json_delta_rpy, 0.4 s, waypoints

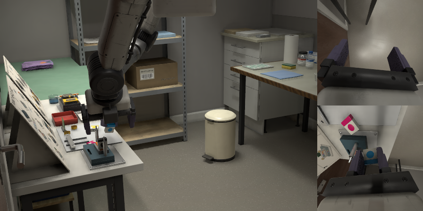R 288 -88 97, 6 24 -97, -82 -54 -19, 31. L 182 394 274, 12 -54 -83, -96 -29 5, 94. Base. Camera -18 1306 601, 8 -95 -30, -100 -7 -4

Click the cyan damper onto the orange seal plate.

{"right": {"position": {"x": -9.7, "y": 62.5, "z": 2.3}, "rotation": {"roll": 14.3, "pitch": 20.3, "yaw": -2.3}, "grip": 0.01}, "left": {"position": {"x": 0.0, "y": -0.8, "z": 0.5}}, "base": {"forward": 0.0, "left": -0.1, "turn_left": 0.0}}
